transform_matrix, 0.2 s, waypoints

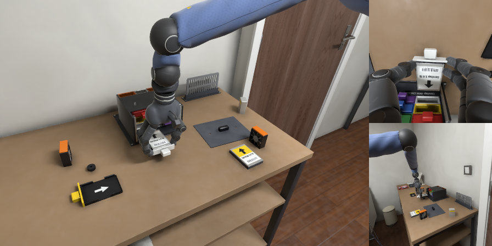R 766 -5 862, 9 2 -100, 2 100 2, 66, tips 0 -45 176, 15 45 178, -15 41 178. Base. Camera 187 274 1388, 70 -44 -56, -51 -86 4
matrix: -0.996 0.017 0.089 0.766 0.019 1.000 0.020 -0.005 -0.088 0.022 -0.996 0.862; gripper: 0.066; thumb: 0.000 -0.045 0.176; index: 0.015 0.045 0.178; middle: -0.015 0.041 0.178
base: 0.000 0.000 0.000

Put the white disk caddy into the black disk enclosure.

matrix: -0.994 0.034 0.108 0.779 0.034 0.999 -0.004 -0.004 -0.108 -0.001 -0.994 0.863; gripper: 0.051; thumb: 0.000 -0.008 0.165; index: 0.015 0.014 0.171; middle: -0.015 0.014 0.171
